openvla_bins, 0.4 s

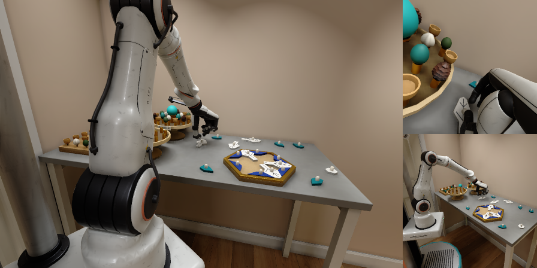R 5 20 970, 0 94 34, 62 -27 74, 7, tips 24 46 155, 25 87 156, 9 62 105, -14 57 94, -30 56 84. Base. Camera 361, 3 -95 -32

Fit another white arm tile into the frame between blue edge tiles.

127 130 128 127 128 129 12 128 128 128 128 128 128 128 128 128 128 128 128 128 128 128 128 128 128
